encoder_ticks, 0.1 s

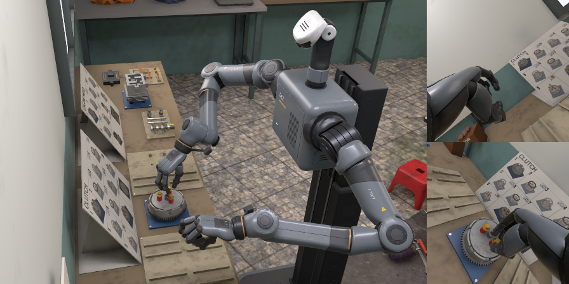R joints 48 61 -72 126 27 -58 66, 511 -63 97, 4 2 -100, 91 41 4, 17, tips 17 31 124, 25 63 125, 6 65 125, -13 43 58. L joints -24 56 -3 129 -6 -19 57, 528 306 198, 64 -12 -75, -74 14 -66, 13, tips 17 -26 108, 26 -67 110, 6 -44 75, -13 -40 67. Torso joints 710. Base. Camera 731 1221 1154, -23 -80 -55, -97 25 4
2589,2740,1224,3485,2350,1385,2794,17,17,31,124,25,63,125,6,65,125,-13,43,58,1777,2687,2011,3514,1984,1836,2694,13,17,-26,108,26,-67,110,6,-44,75,-13,-40,67,710,0,0,2048

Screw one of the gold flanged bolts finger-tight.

2672,2812,1173,3464,2574,1604,2471,22,17,28,124,26,66,125,6,65,124,-13,42,63,1777,2687,2012,3513,1984,1836,2695,13,17,-26,108,26,-67,109,6,-44,75,-13,-40,66,710,0,0,2048
